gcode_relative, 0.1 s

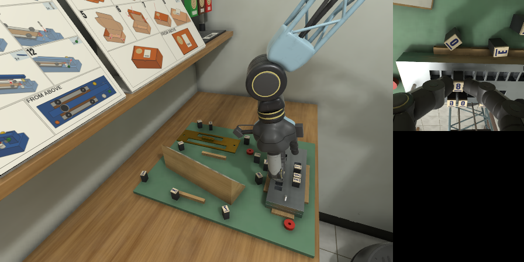R 681 122 72, -24 -4 -97, -2 -100 5, 9, tips 0 -18 175, 30 95 176, 0 15 177, -30 95 176. Camera 696 589 511, 37 -74 -56, -91 -40 -8

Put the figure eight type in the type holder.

G91 G1 X0.2 Y-0.1 Z-0.9 A0.0 B0.0 C0.0 S0.0
